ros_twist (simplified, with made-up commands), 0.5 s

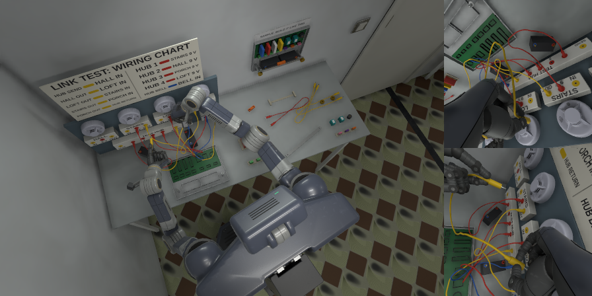R 646 8 318, -12 -13 -98, 70 69 -17, 0, tips 18 35 106, 19 55 108, 6 45 63, -10 43 56, -22 42 50. L 615 192 326, 97 -26 0, 7 25 96, 0, tips 14 -38 125, 17 -54 126, 6 -44 67, -10 -42 60, -22 -40 54. Base. Camera 54 132 1474, 32 -17 -93, -53 -85 -3

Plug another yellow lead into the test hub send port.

right_twist: {linear: {x: 0.000, y: 0.000, z: 0.000}, angular: {x: 0.00, y: 0.00, z: 0.00}}
right_gripper: {position: 0.000}
right_thumb: {thumb_x: 0.000, thumb_y: 0.000, thumb_z: 0.000}
right_index: {index_x: 0.000, index_y: 0.000, index_z: 0.000}
right_middle: {middle_x: 0.000, middle_y: 0.000, middle_z: 0.000}
right_ring: {ring_x: 0.000, ring_y: 0.000, ring_z: 0.000}
right_little: {little_x: 0.000, little_y: 0.000, little_z: 0.000}
left_twist: {linear: {x: -0.001, y: 0.000, z: 0.000}, angular: {x: 0.00, y: 0.00, z: 0.00}}
left_gripper: {position: 0.000}
left_thumb: {thumb_x: 0.000, thumb_y: 0.000, thumb_z: 0.000}
left_index: {index_x: 0.000, index_y: 0.000, index_z: 0.000}
left_middle: {middle_x: 0.000, middle_y: 0.000, middle_z: 0.000}
left_ring: {ring_x: 0.000, ring_y: 0.000, ring_z: 0.000}
left_little: {little_x: 0.000, little_y: 0.000, little_z: 0.000}
cmd_vel: {linear: {x: 0.042, y: 0.157}, angular: {z: 0.097}}
